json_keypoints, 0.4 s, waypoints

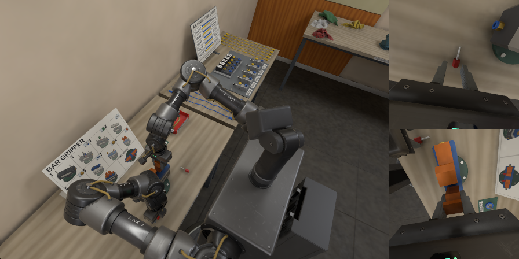R 449 -41 971, 0 0 -100, 100 4 0, 30. L 351 118 836, 0 0 -100, 2 -100 0, 34. Base. Camera 103 384 1886, 27 -59 -76, -86 -50 9
{"right": {"points": [448.6, -41.0, 1091.4, 423.7, -42.1, 971.3, 473.6, -40.1, 971.4]}, "left": {"points": [350.7, 118.2, 955.8, 350.9, 91.4, 835.8, 350.1, 145.0, 835.8]}, "base": [0.0, 0.0, 0.000]}

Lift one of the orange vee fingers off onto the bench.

{"right": {"points": [449.7, -80.5, 1118.5, 429.1, -81.5, 998.5, 470.7, -79.7, 998.6]}, "left": {"points": [369.0, 97.7, 1040.8, 354.8, 70.7, 920.9, 383.3, 123.8, 920.7]}}
